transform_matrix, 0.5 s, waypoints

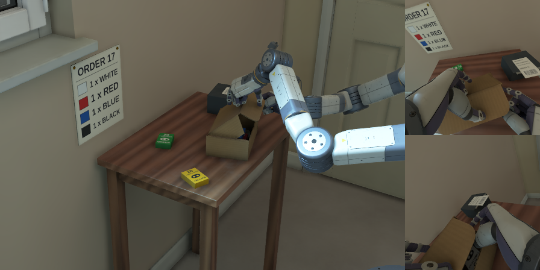R 634 -174 97, 92 19 -34, 20 -98 -1, 6, tips 15 32 125, 16 60 125, 7 44 65, -10 42 58, -22 41 53. L 642 -91 149, -2 -38 -93, -100 -5 5, 56, tips 16 2 124, 15 -95 125, 7 -43 74, -10 -40 66, -21 -39 59. Base. Camera 415 1551 927, 19 -86 -48, -97 -23 2
right matrix: 0.334 0.200 0.921 0.634 0.061 -0.980 0.190 -0.174 0.941 -0.007 -0.339 0.097; gripper: 0.006; thumb: 0.015 0.032 0.125; index: 0.016 0.060 0.125; middle: 0.007 0.044 0.065; ring: -0.010 0.042 0.058; little: -0.022 0.041 0.053
left matrix: 0.065 -0.998 -0.024 0.642 -0.925 -0.051 -0.376 -0.091 0.374 0.047 -0.926 0.149; gripper: 0.056; thumb: 0.016 0.002 0.124; index: 0.015 -0.095 0.125; middle: 0.007 -0.043 0.074; ring: -0.010 -0.040 0.066; little: -0.021 -0.039 0.059
base: 0.000 0.000 0.000

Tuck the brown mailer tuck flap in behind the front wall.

right matrix: 0.334 0.200 0.921 0.611 0.061 -0.980 0.191 -0.173 0.941 -0.007 -0.339 0.101; thumb: 0.015 0.031 0.125; index: 0.015 0.062 0.125; middle: 0.007 0.043 0.073; ring: -0.010 0.041 0.065; little: -0.021 0.039 0.059
left matrix: 0.064 -0.998 -0.023 0.642 -0.925 -0.051 -0.375 -0.091 0.373 0.045 -0.927 0.148; thumb: 0.014 0.001 0.124; index: 0.015 -0.096 0.126; middle: 0.007 -0.044 0.073
